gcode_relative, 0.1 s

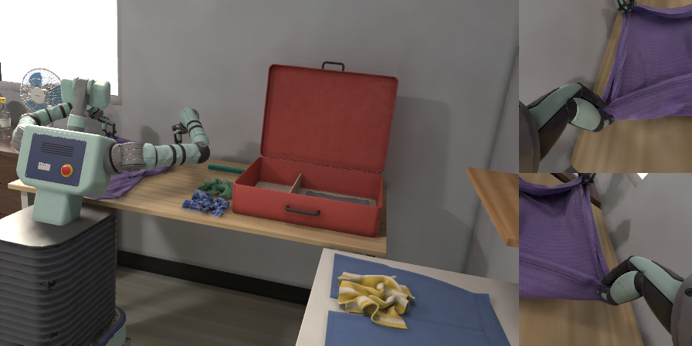R 677 -192 105, 0 -1 -100, 70 72 0, 0, tips 13 37 102, 15 48 104, 3 48 104. L 673 191 106, 0 0 -100, -71 70 0, 0, tips 12 -37 102, 15 -49 105, 3 -47 103. Base. Camera -1438 -1118 748, 92 22 -31, 26 -96 8

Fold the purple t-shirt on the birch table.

T1 G91 G1 X-4.9 Y-1.6 Z8.3
T2 G91 G1 X-5.1 Y1.4 Z8.3
